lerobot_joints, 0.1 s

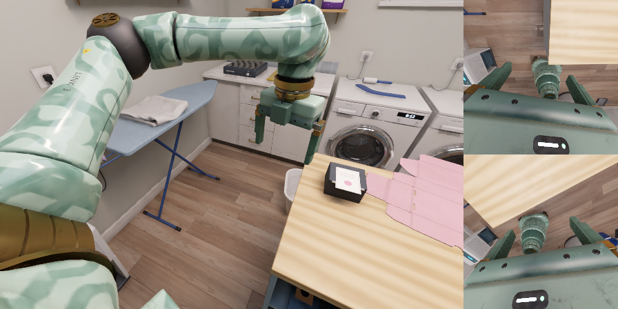R joints 124 42 -106 99 146 -109 89, 470 -210 313, 1 0 -100, 0 -100 0, 110. L joints 123 41 -105 99 146 -109 90, 469 205 312, 1 -1 -100, 0 -100 1, 110. Torso joints 378. Base. Head 40 37. Camera 118 56 568, 61 51 -60, 64 -77 0
{"right_j1.pos": 123.6, "right_j2.pos": 41.5, "right_j3.pos": -106.4, "right_j4.pos": 98.8, "right_j5.pos": 145.8, "right_j6.pos": -109.0, "right_j7.pos": 89.3, "right_grip.pos": 100, "left_j1.pos": 122.5, "left_j2.pos": 41.3, "left_j3.pos": -104.9, "left_j4.pos": 98.9, "left_j5.pos": 145.8, "left_j6.pos": -109.4, "left_j7.pos": 90.4, "left_grip.pos": 100, "t1.pos": 377.6, "forward.pos": 0.0, "left.pos": 0.0, "turn_left.pos": 0.0, "pan.pos": 40.0, "tilt.pos": 37.2}

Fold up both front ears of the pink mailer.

{"right_j1.pos": 123.5, "right_j2.pos": 41.7, "right_j3.pos": -106.4, "right_j4.pos": 98.8, "right_j5.pos": 145.8, "right_j6.pos": -109.0, "right_j7.pos": 89.1, "right_grip.pos": 100, "left_j1.pos": 122.6, "left_j2.pos": 41.0, "left_j3.pos": -105.0, "left_j4.pos": 98.8, "left_j5.pos": 145.9, "left_j6.pos": -109.5, "left_j7.pos": 90.5, "left_grip.pos": 100, "t1.pos": 377.6, "forward.pos": 14.5, "left.pos": -30.5, "turn_left.pos": 1.1, "pan.pos": 40.0, "tilt.pos": 37.2}
